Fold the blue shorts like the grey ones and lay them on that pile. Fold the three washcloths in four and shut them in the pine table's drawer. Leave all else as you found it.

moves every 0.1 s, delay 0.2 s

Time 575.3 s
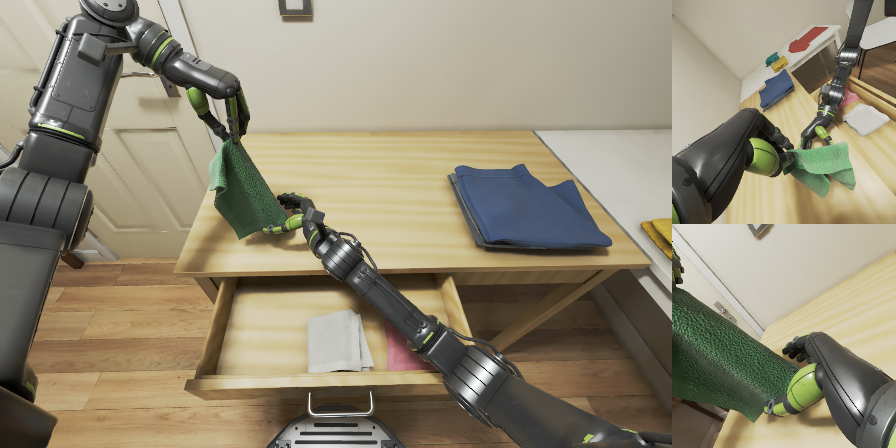C549 R463620363409530527527496596079t515499625i521593625m504594625r487594622l473594607e555623275 L451570365514599493401514500000t516464624i521449626m502452626r487453622l472451609e410561308 E500549

Rt500504500i500495500m500495500r500495500l500496501
Rt500504500i500495500m500495500r500495500l499497500
Rt500504500i500495500m500495500r500495500l499499499
Rt500504500i500495500m500495500r500495500l499501499
Rt500504500i500495500m500495500r500495500l499503498
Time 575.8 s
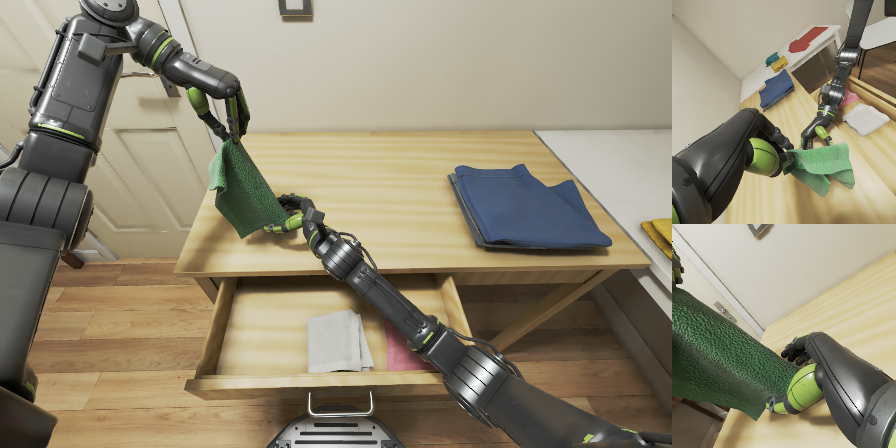C549 R463620363409530527527496596064t515506625i521585625m504585625r487586622l473584611e555623275 L451570365514599493401514500000t516464624i521449626m502452626r487453622l472451609e410561308 E500549

Rt500504500i500495500m500495500r500495500
Rt500504500i500495500m500495500r500495500l499505498
Rt500504500i500495500m500495500r500495500l499508498
Rt500505500i500495500m500495500r500495500
Rt500505500i500495500m500495500r500495500
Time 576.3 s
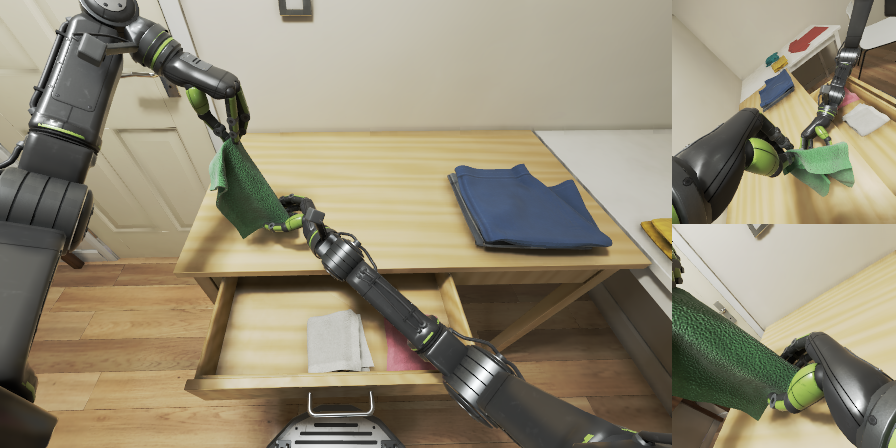C549 R463620363409530527527496596052t515511625i521578625m504578625r488579622l474583611e555623275 L451570365514599493401514500000t516464624i521449626m502452626r487453622l472451609e410561308 E500549

Rt500505500i500495500m500495500r500495500
Rt500505500i500495500m500495500r500495500
Rt500505500i500495500m500495500r500495500
Rt500505500i500495500m500495500r500495500
Rt500504500i500495500m500495500r500495500
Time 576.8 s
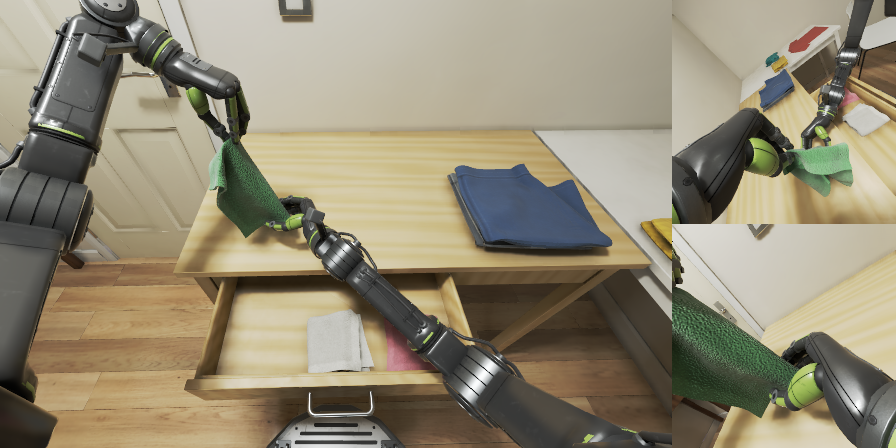C549 R463620363409530527527496596037t515518625i521570625m504570625r488571622l473590609e555623275 L451570365514599493401514500000t516464624i521449626m502452626r487453622l472451609e410561308 E500549

Rt500505500i500495500m500495500r500495500
Rt500505500i500495500m500495500r500495500
Rt500505500i500495500m500495500r500495500
Rt500505500i500494500m500495500r500495500
Rt500505500i500494500m500495500r500495500
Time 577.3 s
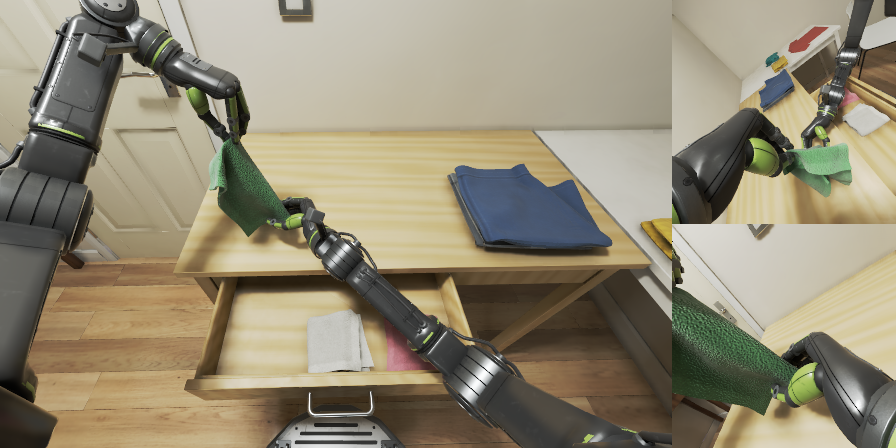C549 R463620363409530527527496596022t515525625i521562626m504562625r488563622l472590609e555623275 L451570365514599493401514500000t516464624i521449626m502452626r487453622l472451609e410561308 E500549

Rt500505500i500494500m500495500r500495500
Rt500505500i500494500m500495500r500495500
Rt500505500i500494499m500495500r500495500
Rt500505500i500493498m500495500r500495500
Rt500506499m500495499r500495500
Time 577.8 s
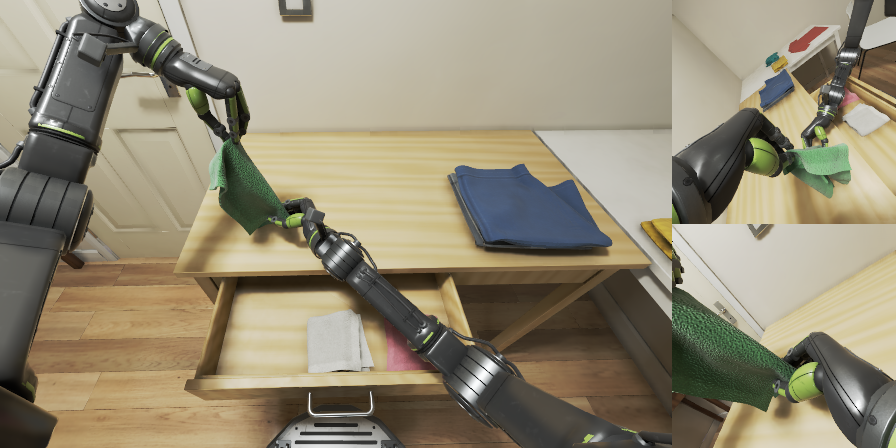C549 R463620363409530527527496596005t515533625i521553626m504554626r488555622l472590609e555623275 L451570365514599493401514500000t516464624i521449626m502452626r487453622l472451609e410561308 E500549

Rt500508499m500495499r500495500
Rt501516495i499491497m500496498
Rt503529488i498484493m500492496l500499500
Rt505539480i498477489m501489494
Rm501489494l500498501
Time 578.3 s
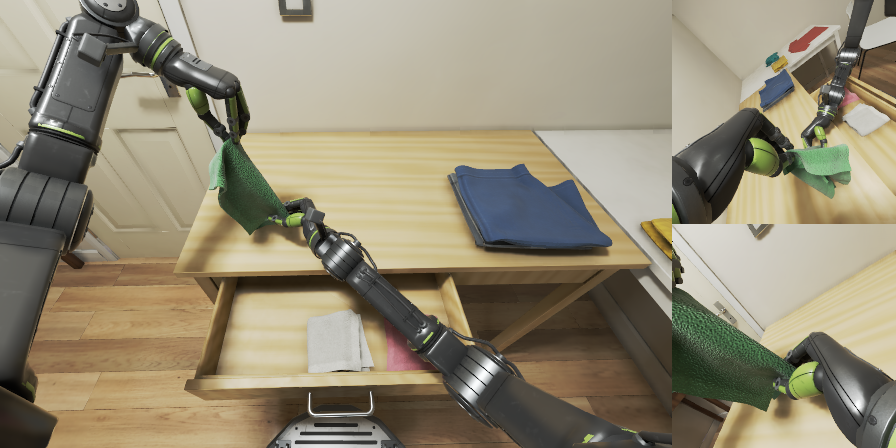C549 R463620363409530527527496596002t515534626i521552626m504550626r488548622l472590609e555623275 L451570365514599493401514500000t516464624i521449626m502452626r487453622l472451609e410561308 E500549

Rl500497501
Rt504537481l500498501
Ri498477489
Rt505537481i498476489l500501500
hold
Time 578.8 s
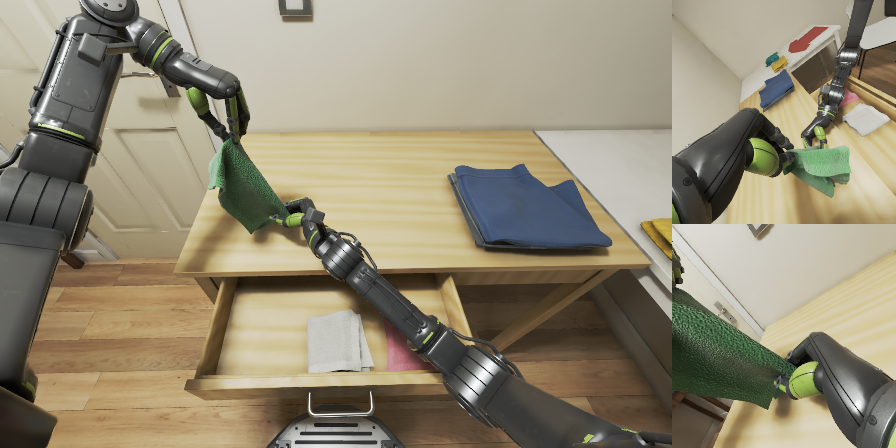C549 R463620363409530527527496596000t515537625i521552626m502549625r488547622l472587610e555623275 L451570365514599493401514500000t516464624i521449626m502452626r487453622l472451609e410561308 E500549

Rl501501500
Rt505538480
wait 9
R507496498500499497500 L500499498
R513493498500498493500 L500500497
R520491498499497489500 L500501496
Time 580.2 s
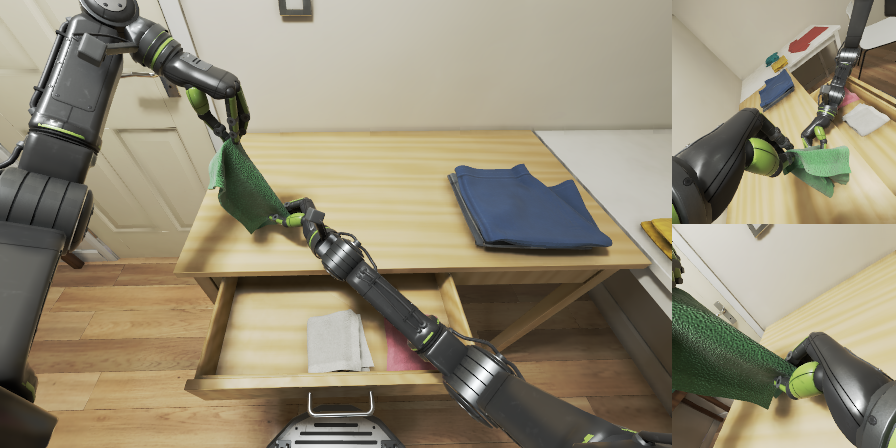C549 R463620363409530527527496596000t515537625i521551626m502549625r488547622l473587610e555623275 L451570365514599493401514500000t516464624i521449626m502452626r487453622l472451609e410561308 E500549

R523489497499496487500 L499502495
R524489497499495486500e534475524 L498504495
R522489496499494485500 L498505494
R520489495499494485500 L498505493
R518489494498495486500 L498506493
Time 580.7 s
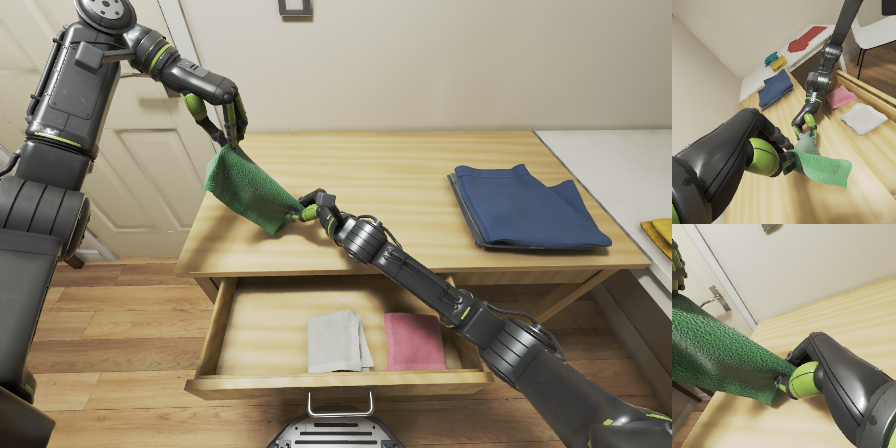C549 R475616362418553520518491598000t515537625i521551626m502549625r488547622l473587610e572612286 L449572363514599493401514500000t516464624i521449626m502452626r487453622l472451609e407564306 E500549

R516490494497495486500 L498506492500500501500e492504495
R515490494495496486500 L499507491499500501500e491502495
R515490493495496486500 L499509490498500502500e490502493
R515490492495496486500 L498511489e490505493
R513491490494496486500 L498512489499501501500
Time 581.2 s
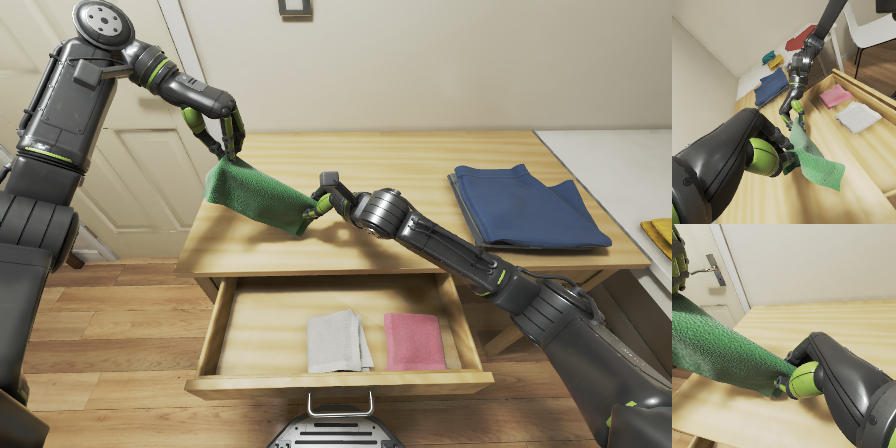C549 R484612359431572510509494599000t515537625i521551626m502548625r488547622l473587610e580602293 L448576359513599492401513500000t516464624i521449626m502452625r487453622l472451609e403566304 E500549

R511491490494496486500 L498512488499501501500
R510491490495495486500 L498512488499500502500
R508491490495495486500 L498513488499500502500
R505491491494497486500 L498513489
R504491491494498486500 L498513489
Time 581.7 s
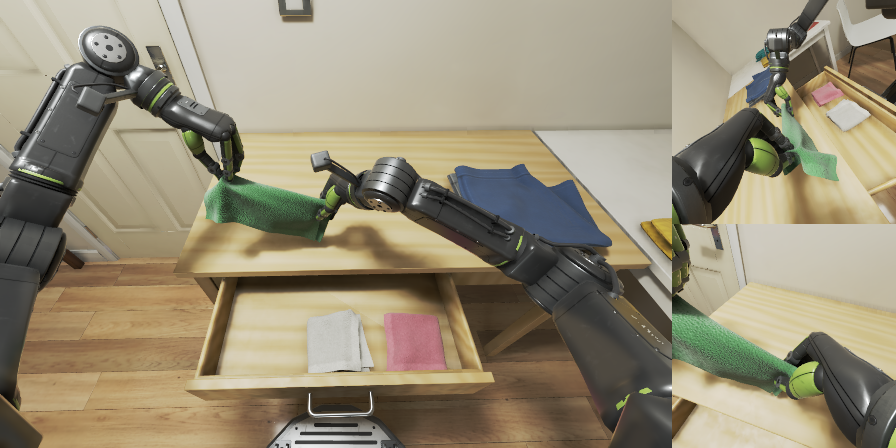C549 R491608353452588497500503600000t515537625i521551626m502548625r488547622l473587610e582590300 L447584354509599490400509500000t516464624i521449626m502452625r487453622l472451609e398571299 E500549

R503492491494498486500 L498513488501500500500
R503493491493498486500 L498514488
R502492491493499486500 L498514489501500499500
R501492491494499486500 L498514489501500499500
R501493492494498487500 L498514490
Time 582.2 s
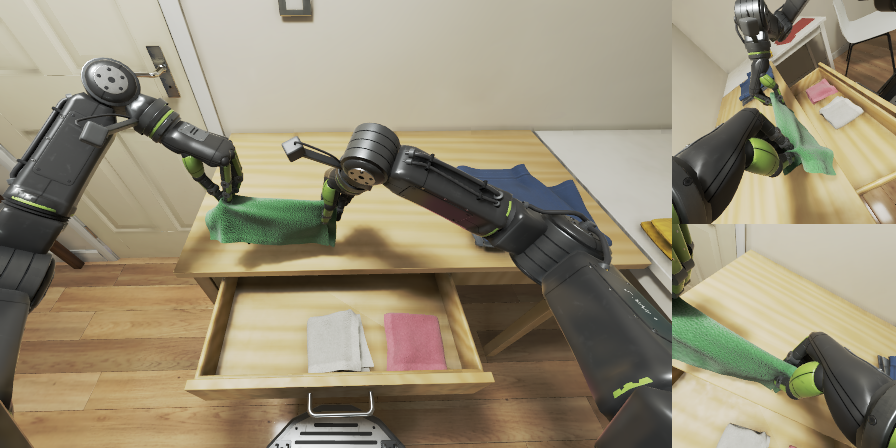C549 R493604348477596485499516599000t515537625i521551626m502549625r488547622l473587610e575580307 L445592348509599491400509500000t516464624i521449626m502452626r487453622l472451609e394577294 E500549

R501494493495498489500e484483508 L498513491501500500500
R501495494496499491500e489485506 L499509492m503511494
R501496495497500494500e492486505 L499506494501500500500
R501497497498500497500 L500503497
Li497524488
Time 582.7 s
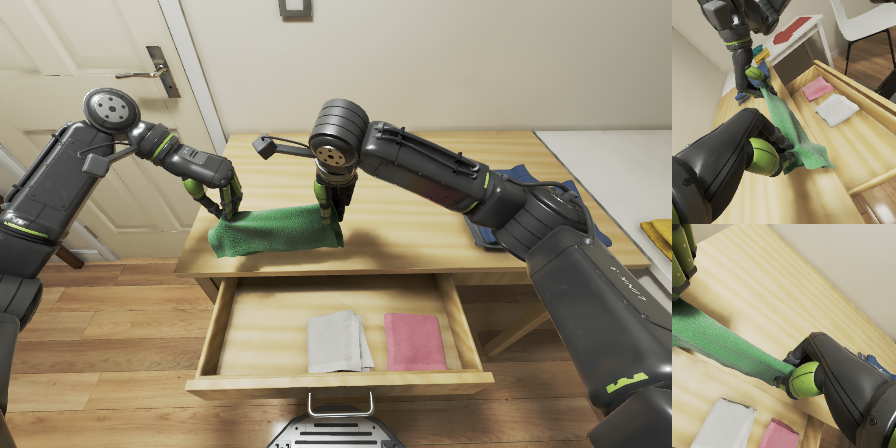C549 R494602344498597475501525597000t515537625i521551626m502549625r488547622l473587610e567571312 L445599344510599492401510500000t516464624i521449626m504451626r487453622l472451609e390581288 E500549

hold
hold
hold
hold
hold
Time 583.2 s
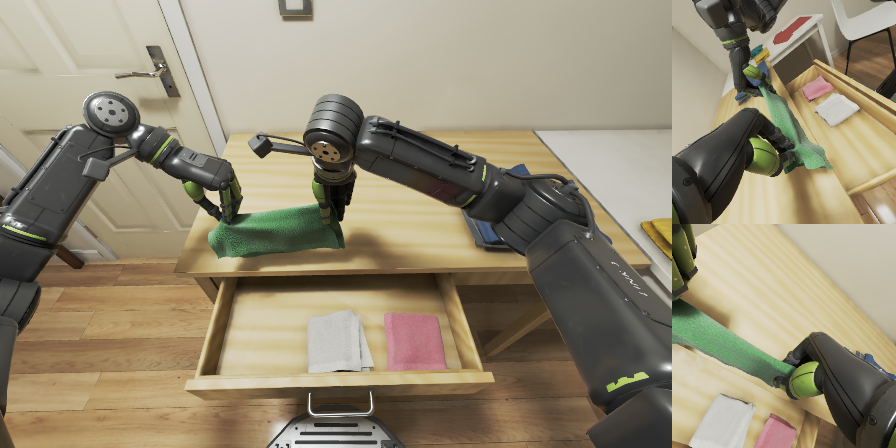C549 R494601344500596474501526596000t515537625i521551626m502549625r488547622l473587610e566569313 L445599343510599493401511500000t517464624i522449626m505451626r487453622l472451609e389582287 E500549

hold
hold
hold
hold
hold
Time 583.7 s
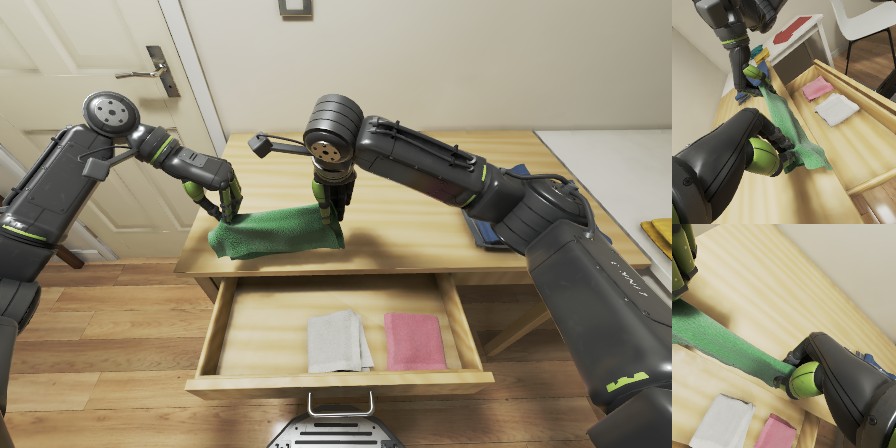C549 R494601344500596474501526596000t515537625i521551626m502549625r488547622l473587610e566569313 L445599343510599493401511500000t517464624i522449626m505451626r487453622l472451609e389582287 E500549

hold
hold
hold
hold
hold
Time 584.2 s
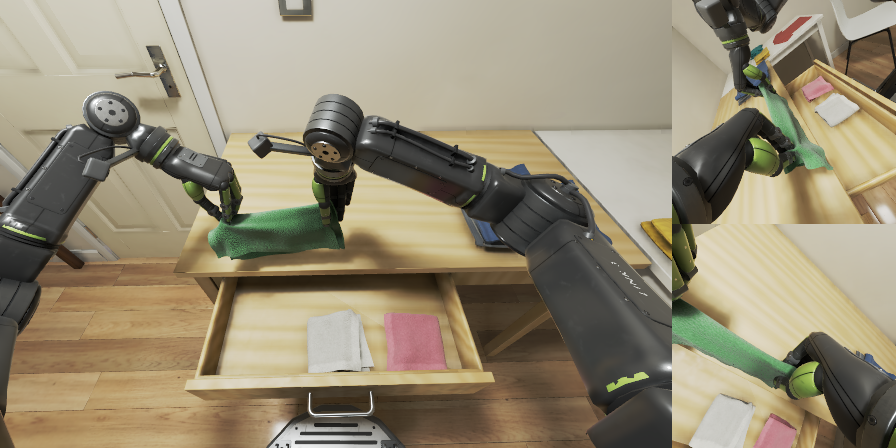C549 R494601344500596474501526596000t515537625i521551626m502549625r488547622l473587610e566569313 L445599343510599493401511500000t517464624i522449626m505451626r487453622l472451609e389582287 E500549

hold
R501503496e501499500 L500502496
R500508492e505500499 L501507493500500501500
R500513491499500500500e505500499 L501511493500500502500
R500516492497500501500e503503499 L501514494500500503500
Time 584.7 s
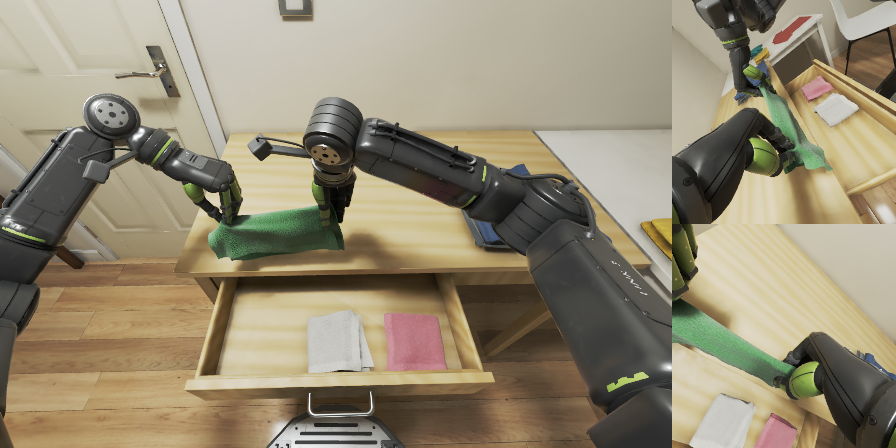C549 R494602343500597474501526597000t515537625i521551626m502549625r488547622l473587610e566569313 L445601342510599493401510500000t517464624i522449626m505451626r487453622l472451609e389582286 E500549

R500518496497500501500 L501516498500501503500
R501520500497500500500 L501516502500501503500
R501518505496500500500 L501516507500500503500t503462481
R501516509496500501500 L501515511500500504500
R501512512496500501500 L502512514501500504500
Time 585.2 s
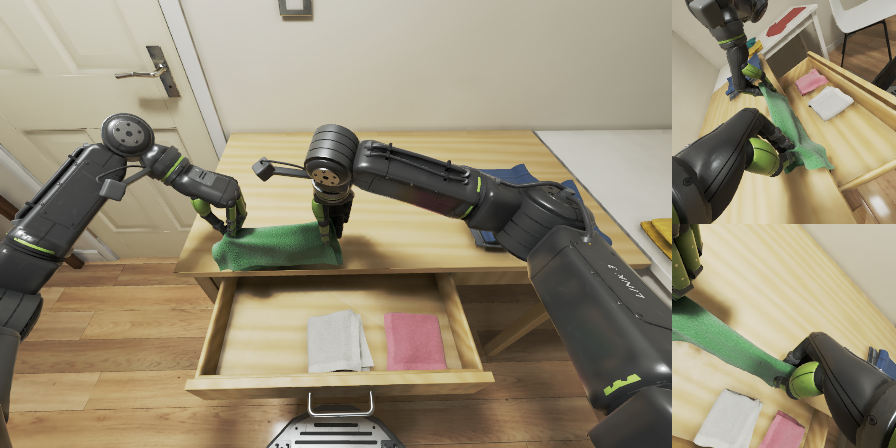C549 R493613342500595468501532595000t515537625i521551626m502549625r488547622l473587610e567572312 L444610343505600493400505501000t517464625i522449626m505451626r487453622l472451609e390585285 E500549

R502509513496500500500 L502509515501500504500
R501507515496500500500 L501507516501500504500
R501507517496500500500 L501507518502500504500
R501506517496500500500 L501507518502500504500
R501506517496500501500 L502507517501500504500
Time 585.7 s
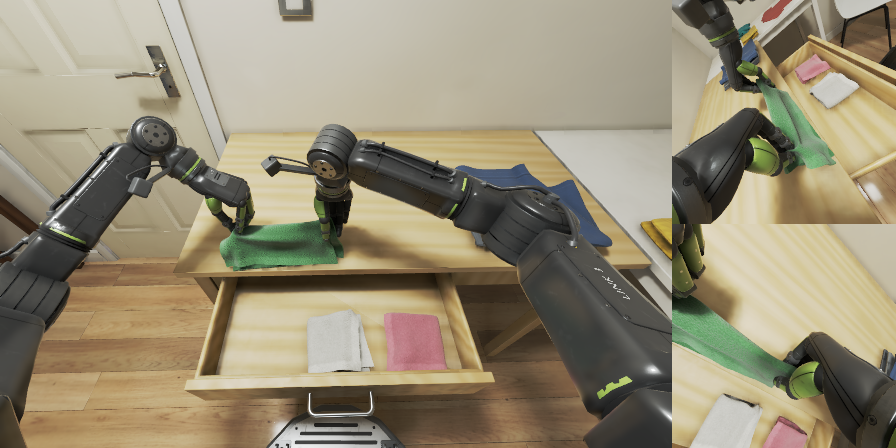C549 R493618348500592461501539592000t515537625i521551626m502548625r488547622l473587610e564574312 L445616351499600493400499501000t517464625i522449626m505451626r487453622l472451609e394585290 E500549

R502507516497500501500 L502507517501500505500
R502508516497500500500 L501508517502500505500
R502508516497500500500 L501508516502500505500
R501507516497500500500m503490495 L501509516501501505500
R501508516497500500500 L501509516501501505500
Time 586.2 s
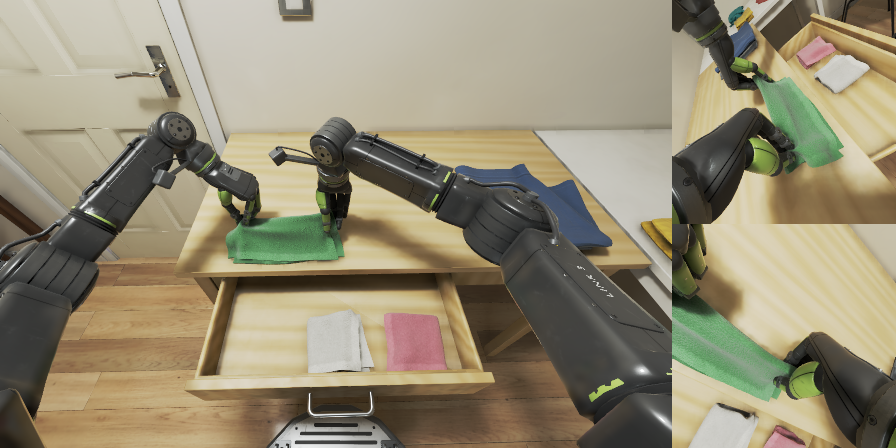C549 R493623357499589454501546589000t515537625i521551626m502548625r488547622l473587610e557574313 L445621361491599496400491501000t517464625i522449626m505451626r487453622l472451609e402583297 E500549

R502508516497500500500 L502509516501500505500
R502507514497500500500m503490494 L502508515501500505500
R502506512497500500500e478490500 L501507513501500505500
R501505510498500500500e478489500 L501505509501500504500
R502502508e484492499 L500503506500500503500
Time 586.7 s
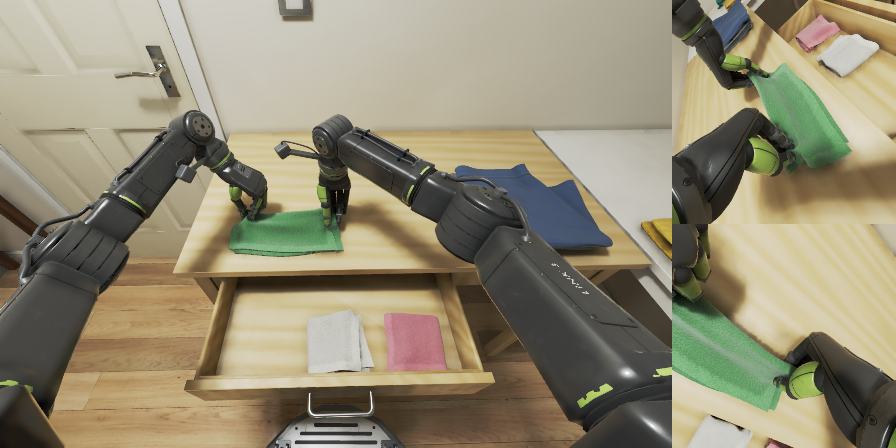C549 R493628365499585447501553585000t515537625i521551626m503548625r488547622l473587610e547572313 L445626370483598496402483502000t517464625i522449626m505451626r487453622l472451609e411580303 E500549

R502500503500500500500 L500501502
hold
hold
hold
Rt504533484i498482491m502494496r499503501l500502499 L500499499t502467484i497519491m500508495r500497501l499497501
Rt502511495i500501499m501510500r498513502l500497500 Lt500488495i499499500m498491500r499485502l497487502
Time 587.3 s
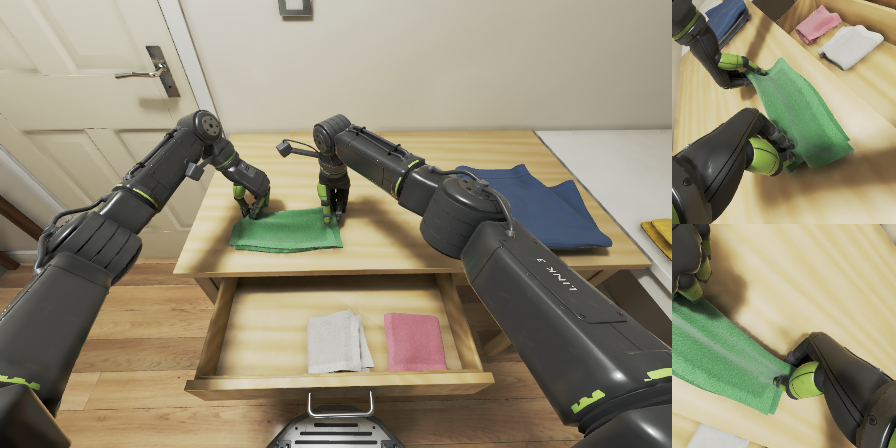C549 R493629368500584446501554584000t515537625i521551626m503548625r488547622l473587610e541569313 L445628372479598496402479502000t517464625i522449626m505451626r487453622l472451609e415579306 E500549

Rt500484500i500524502m500528502r499526501l500498500 Lt498515500i500476501m498478500r499470501l498474502
Rt500473500i499528499m500529501r500531500l500499499 Lt498527501i499471500m499470500r499470499l500473500
Rt500470501i499526499m500520499r499522499l500502498 Lt498530501i499475498m500476499r501481498
Rt500484500i500512498m500510498r500510499l500503498 Lt500515499r501491499l502491498
Rt500496500m500504499r501504499 Lt500503499i500496499l502494498
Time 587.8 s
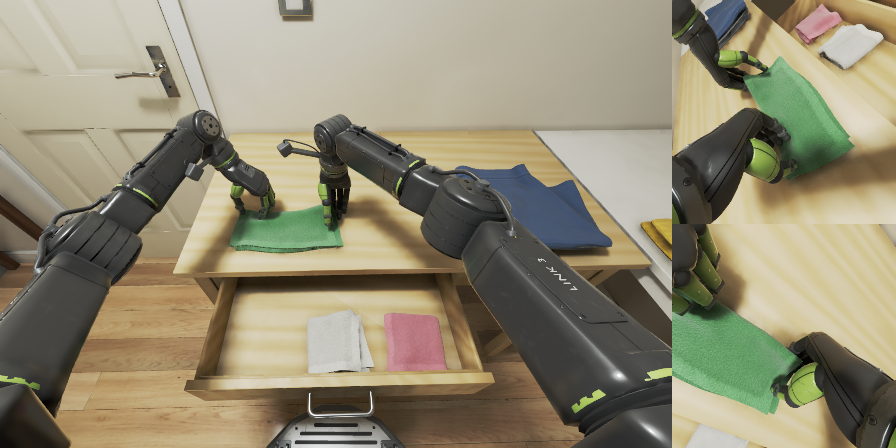C549 R494629368500584446501554584041t515520625i521575627m504576627r487576623l473582611e541569313 L445628373479598496402479502041t515481625i521425627m504425626r486423623l470423611e415579306 E500549

Lm500499500
hold
hold
hold
Re498495501
R501498499
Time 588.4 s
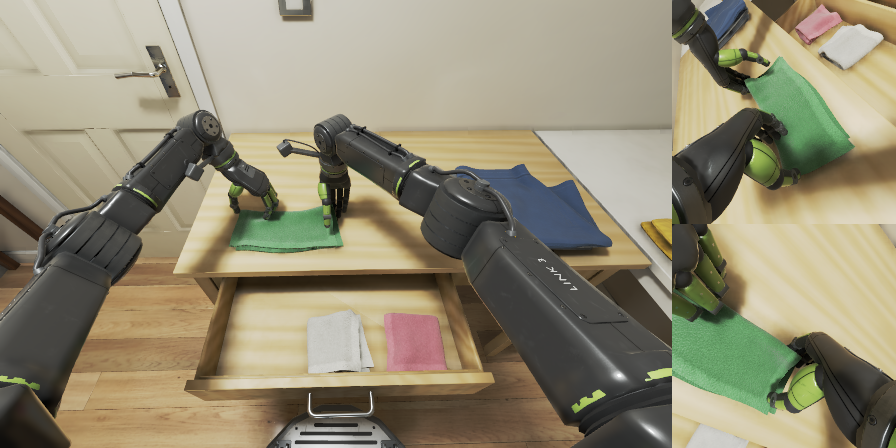C549 R494629368500584446501554584056t515511625i521583625m504582625r487583622l473585609e541569313 L445628373479598496402479502057t515489624i521418625m504417625r487417622l472416609e415579306 E500549

L501497499
hold
R502498498
L501498498
R502498499 L500497498
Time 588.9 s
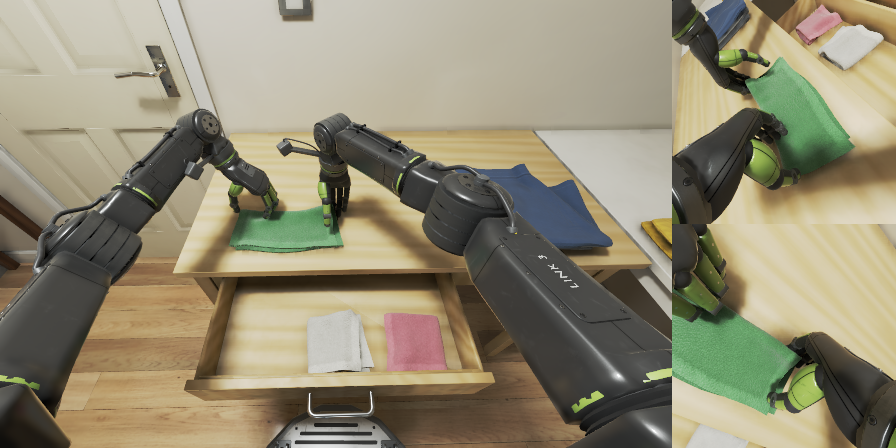C549 R494629369500584446501554584056t515511625i521583625m504582625r487583622l473585609e541567313 L445627373479598496402479502057t515489624i521418625m504417625r487417622l472416609e415578306 E500549

R504498499 L500497498501500501500
R506497498501500500500 L500497499
R510497498 L500497499500500501500
R514498498501500501500 L500495499500500501500
R516497499501500501500 L500495498500500502500
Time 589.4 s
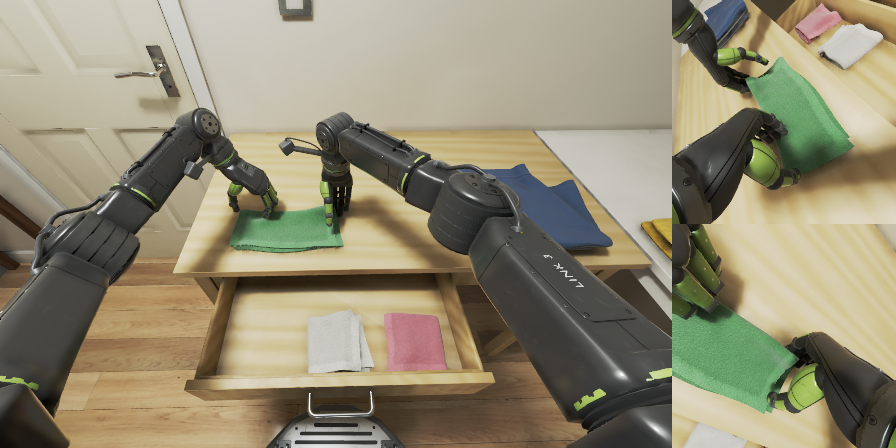C549 R495628369500585447501553585056t515511625i521583625m504582625r487583622l473585609e543567313 L444627373478598497402479501057t515489624i521418625m504417625r487417622l472416609e415578306 E500549

R517497499501500500500 L499495498
R514496499501500500500 L499494499501500501500
R511496498501500500500 L500493499501500501500
R508494497503498501500 L501493498
R505491496505495502500 L501492498499500499500
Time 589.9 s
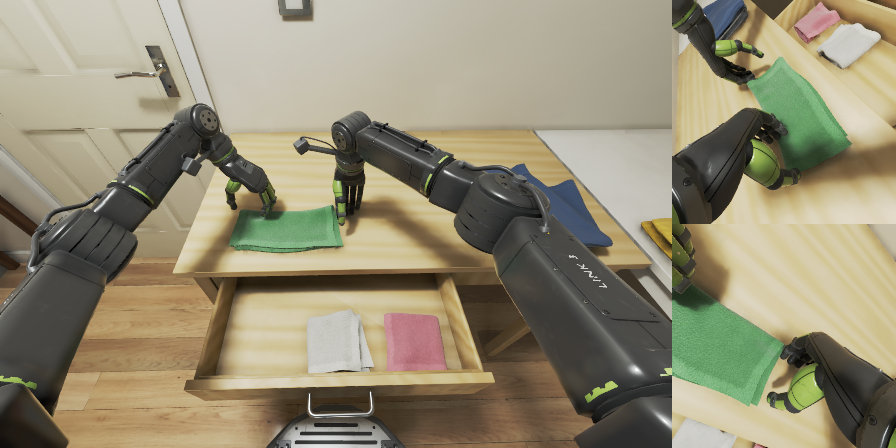C549 R503627369499585448501552585056t515511625i521583625m504582625r487583622l473585609e552568314 L444624373476597498403476501057t515489624i521418625m504417625r487417622l472416609e414577306 E500549

R503488495507493503500 L501490498499499497500
R502484494508493503500 L501489498500500496500
R502482493507493503500 L501488498500500496500
R502482492507493504500 L502488498499500497500
R502484492507493504500 L502489498499500497500
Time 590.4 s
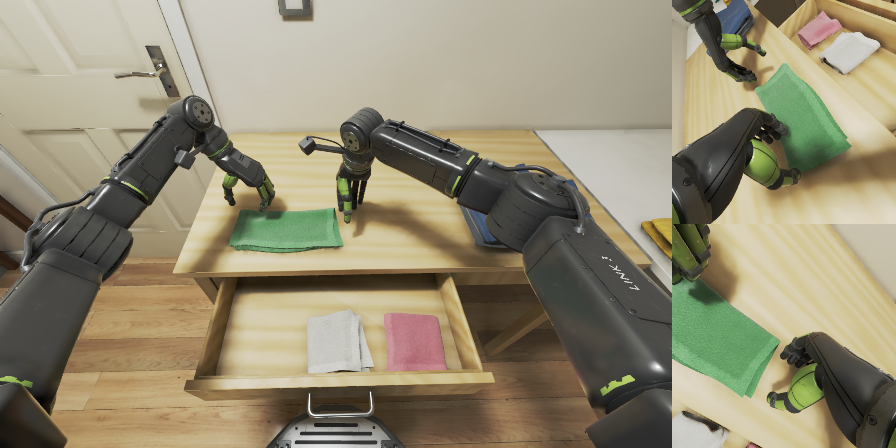C549 R504621367501591459488540591056t515511625i521583625m504582625r487583622l473585609e565567313 L444619372481598497402481501057t515489624i521418625m504417625r487417622l472416609e413576306 E500549

R502487493507493504500 L502491499500500497500
R501490493507491503500 L502493499500500497500
R500493493505488502500 L502494498
R499495494504487502500 L503495498500500498500
R499496495503487502500 L503495499e501495502
